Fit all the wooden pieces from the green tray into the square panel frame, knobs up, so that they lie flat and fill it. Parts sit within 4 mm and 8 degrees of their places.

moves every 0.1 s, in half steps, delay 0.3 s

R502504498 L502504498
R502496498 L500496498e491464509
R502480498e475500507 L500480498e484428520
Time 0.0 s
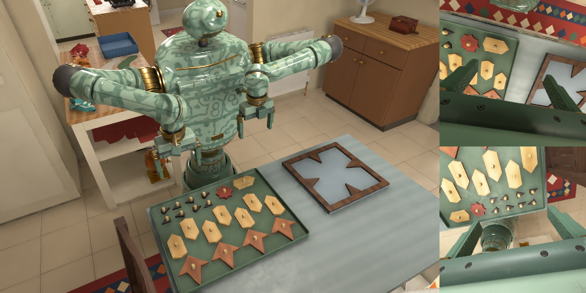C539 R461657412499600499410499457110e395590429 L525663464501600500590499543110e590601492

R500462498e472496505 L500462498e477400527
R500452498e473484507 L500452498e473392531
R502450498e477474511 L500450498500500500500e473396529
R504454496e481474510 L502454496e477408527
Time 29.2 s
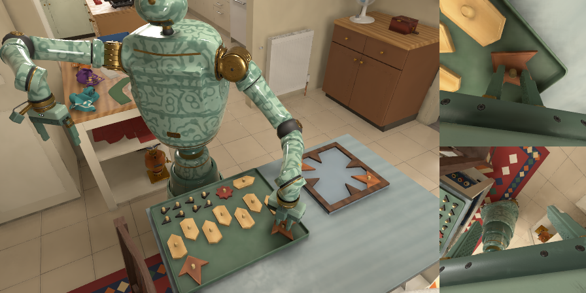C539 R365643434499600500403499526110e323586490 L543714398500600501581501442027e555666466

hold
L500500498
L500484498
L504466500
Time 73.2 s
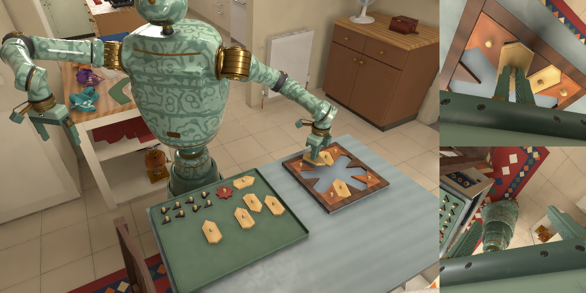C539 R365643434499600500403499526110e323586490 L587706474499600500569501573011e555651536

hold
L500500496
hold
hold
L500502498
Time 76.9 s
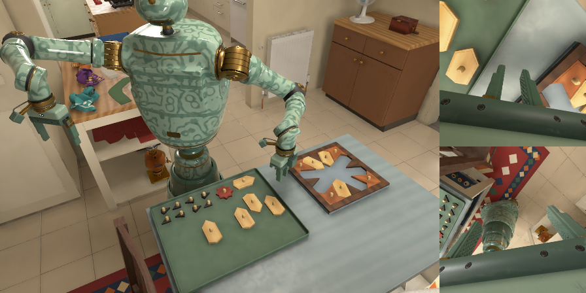C539 R365643434499600500403499526110e323586490 L546705445500600501568499573027e567654513

L413506437e488516425
L430516449
L452526465
L474522481
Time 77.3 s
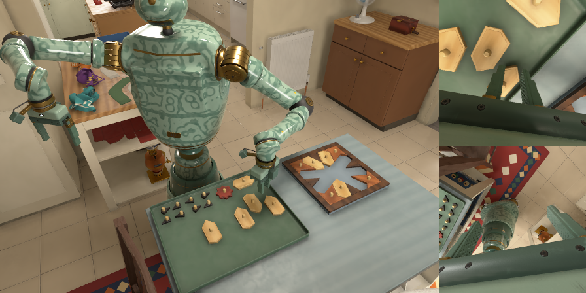C539 R365643434499600500403499526110e323586490 L530705433501600501568499573027e570656489

L489510491498502502500
hold
L498504496
L498506496
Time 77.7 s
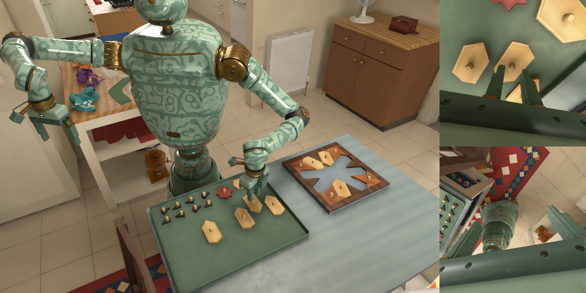C539 R365643434499600500403499526110e323586490 L520708426500600501568500573027e565661479

L498520496
L498532496
L498532496
L498524496
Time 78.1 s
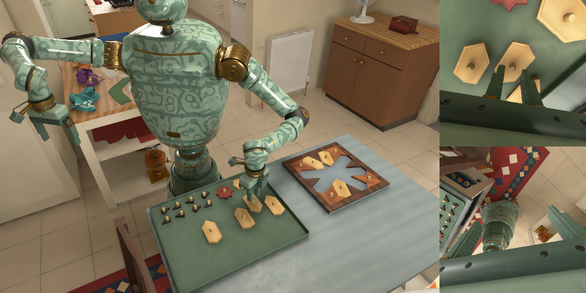C539 R365643434499600500403499526110e323586490 L520709426500600500569500572027e564661479

L498514498
hold
hold
L500504496502498500473
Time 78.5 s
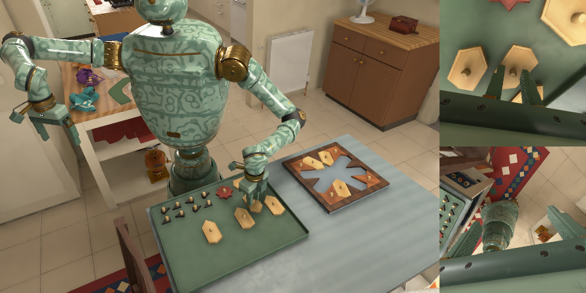C539 R365643434499600500403499526110e323586490 L520714426499600500569500572027e562664481

hold
L498504496500500500500
hold
L498500496
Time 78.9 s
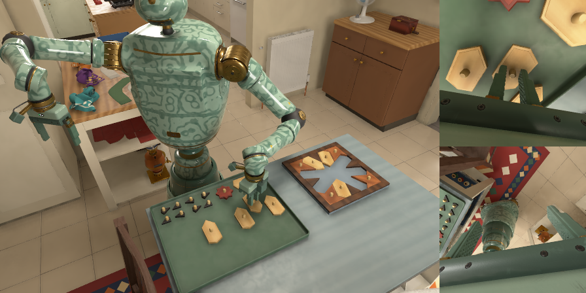C539 R365643434499600500403499526110e323586490 L520714426500600501568500573011e562664481

L500484496e518486514
L504464496e527474509
L526452497500502500500e542454516
L552454500500508500500e550444533
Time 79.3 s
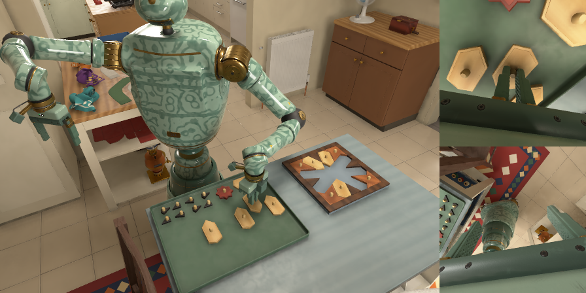C539 R365643434499600500403499526110e323586490 L520714426500600500569500573011e562664481

L579470505502518500500e543454562
L600488509502528500500e527472584
L610500514502534498500e510488595
L611504520500534496500e497498597
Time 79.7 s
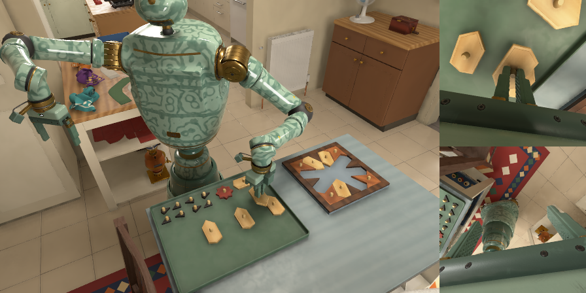C539 R365643434499600500403499526110e323586490 L527704427499600499572501570011e568658481

L611504526500534496500e488504594
L610504532502534496500e483506586
L609506536502536498500e478508579
L605506541502536498500e476508573
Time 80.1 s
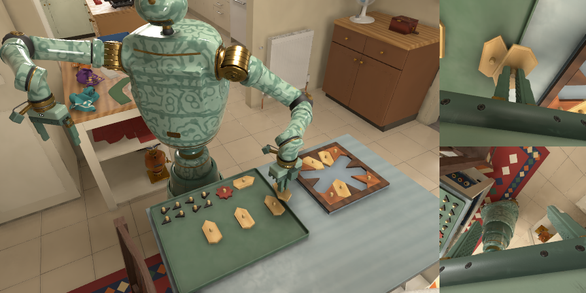C539 R365643434499600500403499526110e323586490 L549702430499600499586501551011e571655495

L604506547502534498500e473510567
L600504551502534498500e472510559
L597506556502534498500
L595506560502534498500
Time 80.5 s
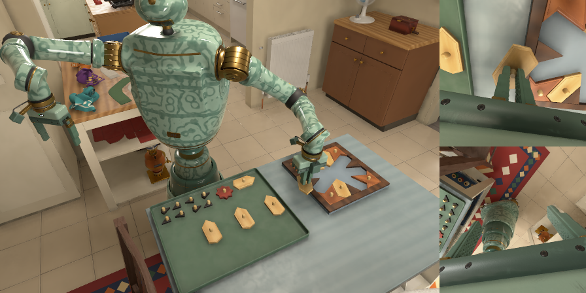C539 R365643434499600500403499526110e323586490 L571702438499600500596501528011e568656506

L592506564502534498500
L590504569502536500500e478508537
L584504573502536500500e477510533
L581506576500534500500e481506528
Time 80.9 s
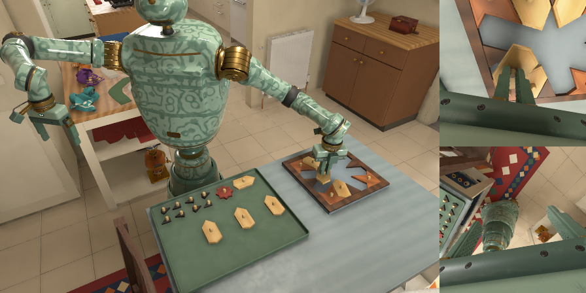C539 R365643434499600500403499526110e323586490 L591702450499600500600501503011e565657513

L573508577502534498500e485502526
L564510571502532498500e488502519
L548516555502522500500e489504513
L532522539502512500500
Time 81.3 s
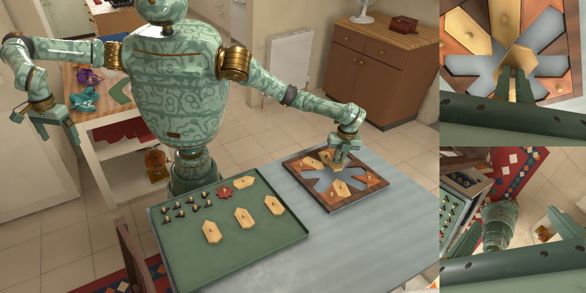C539 R365643434499600500403499526110e323586490 L609702465498600499598501478011e563658517

L514518521
L503510508
hold
hold
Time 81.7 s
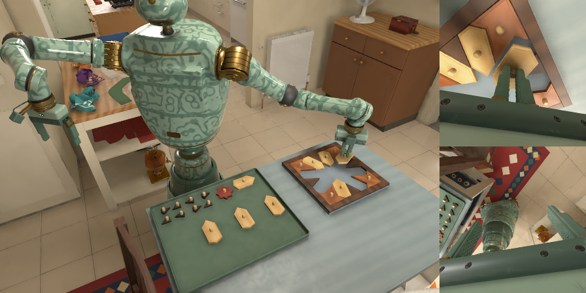C539 R365643434499600500403499526110e323586490 L618705475499600500594501465011e562658517

L498516498
L498526498
L498528498
L500522498
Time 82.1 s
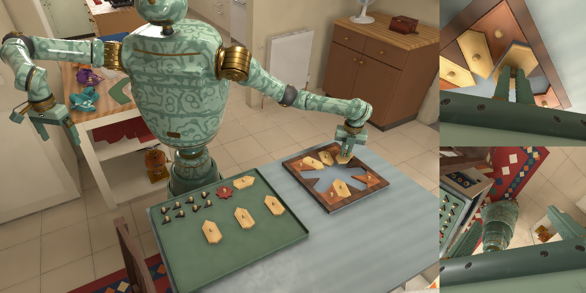C539 R365643434499600500403499526110e323586490 L618706475499600500594501465011e562659518

L500520498
L500516498
L500512498
L500508498
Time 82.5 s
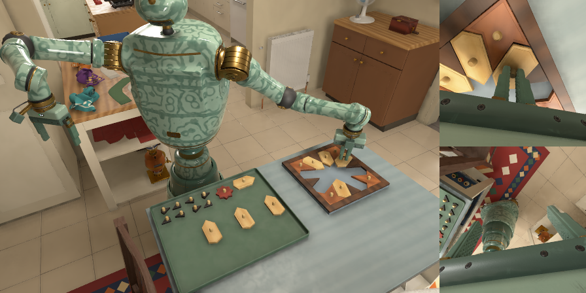C539 R365643434499600500403499526110e323586490 L618711476499600500594501465011e560660517

hold
hold
L500504498500500500513
hold
hold
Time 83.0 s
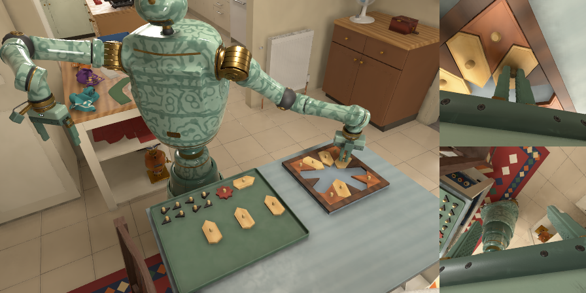C539 R365643434499600500403499526110e323586490 L618713476499600500594501465011e560661516

L498502498
L498490498
L498472496
L482464486
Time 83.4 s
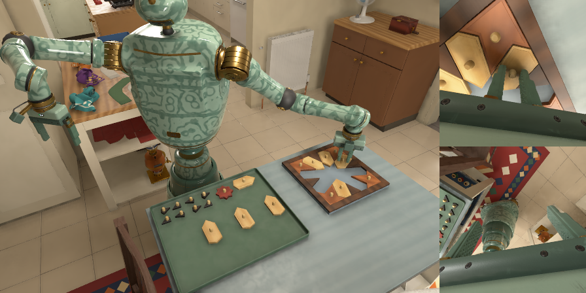C539 R365643434499600500403499526110e323586490 L619713476499600500594501465024e560661516

L454468469e489498525
L429480454500500500503e481506526
L413492445e479508524
L405500440e482506520
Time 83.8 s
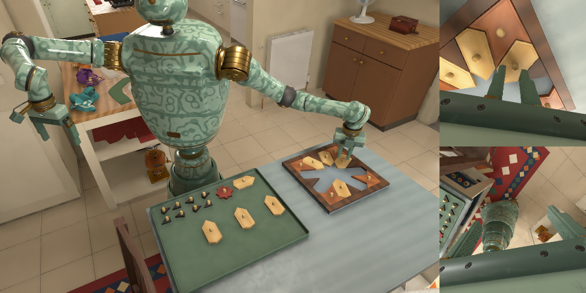C539 R365643434499600500403499526110e323586490 L616707474499600500594501465024e561660518

L405504438e486504516
L403504438e489504511
L403504438500502502500e494504505
L402504436e498504498
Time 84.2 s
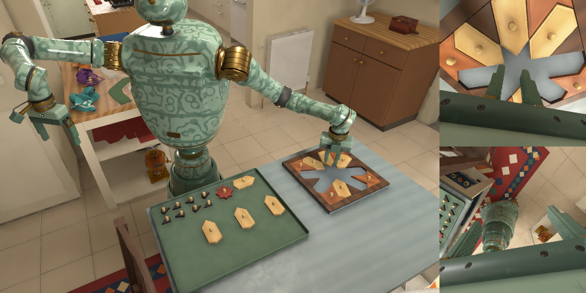C539 R365643434499600500403499526110e323586490 L598705463500600500594500465027e558661520

L404504436
L404502436
L402504436
L400504434e509504471
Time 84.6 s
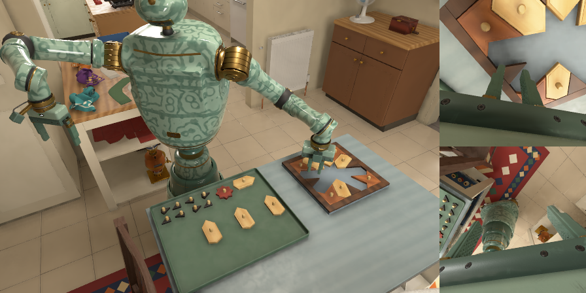C539 R365643434499600500403499526110e323586490 L579705452501600501593500464027e558662518

L400504434e508506461
L400502434e509504455
L400504436e510502447
L400504436e505504439
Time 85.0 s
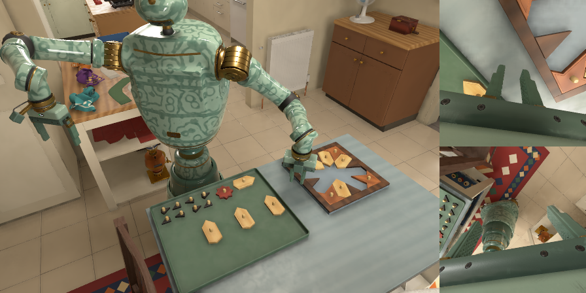C539 R365643434499600500403499526110e323586490 L559705440501600501593500464027e562661509

L400504434e499506434
L400502434498502504500e492506428
L400502436e482510428
L403504438e472514431
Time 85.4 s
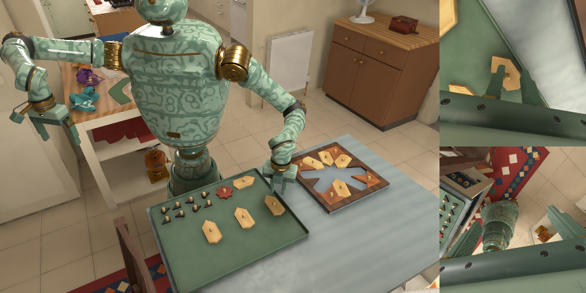C539 R365643434499600500403499526110e323586490 L540705428501600501593499464027e565662493

L407506440e463516436
L422512450e461518454
L444522464e466520480
L465524478
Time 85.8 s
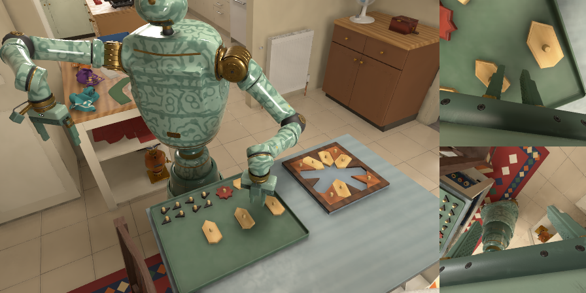C539 R365643434499600500403499526110e323586490 L521705416501600501593500463027e560665473

L485516488
hold
L500504496500500500500
hold
